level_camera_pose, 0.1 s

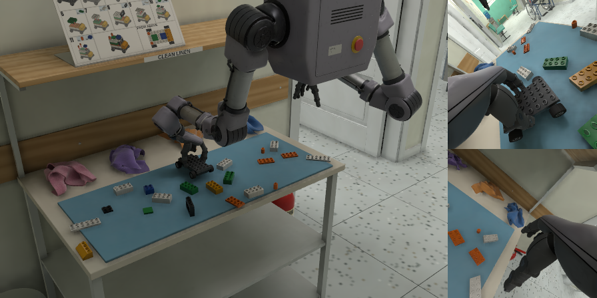R 318 698 1831, 1 100 0, -60 0 80, 96, tips 15 -12 123, 26 105 124, 5 106 125, -16 106 122, -40 102 103. L -124 872 1652, 0 100 1, -80 0 -59, 58, tips 15 -11 124, 24 -84 125, 5 -83 125, -12 -43 55, -28 -40 51. Base. Camera 935, -1 44 90, 100 1 0
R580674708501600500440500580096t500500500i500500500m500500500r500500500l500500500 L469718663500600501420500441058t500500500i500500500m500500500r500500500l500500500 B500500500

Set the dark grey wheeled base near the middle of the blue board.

L469721663499600501420500441043t502471495i499513499m500515497
